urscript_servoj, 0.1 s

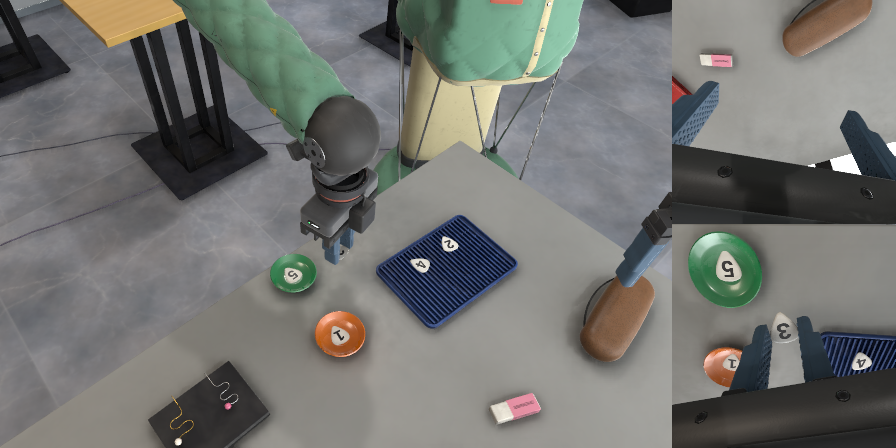R joints -40 120 34 110 108 -73 -13, 704 -452 69, 0 1 -100, -75 66 0, 25. L joints 107 8 -91 65 105 -98 58, 890 -124 238, 0 0 -100, 0 100 0, 110. Torso joints 444. Camera 1151 -514 670, -63 8 -77, 11 99 1
servoj([-0.7035, 2.0935, 0.6012, 1.9125, 1.8898, -1.2800, -0.2264]) # right
rq_move(198) # right
servoj([1.8714, 0.1354, -1.5874, 1.1321, 1.8253, -1.7116, 1.0126]) # left
rq_move(0) # left
set_torso([0.444])

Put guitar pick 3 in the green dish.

servoj([-0.6926, 2.0378, 0.5791, 1.8789, 1.8581, -1.3056, -0.2926]) # right
rq_move(254) # right
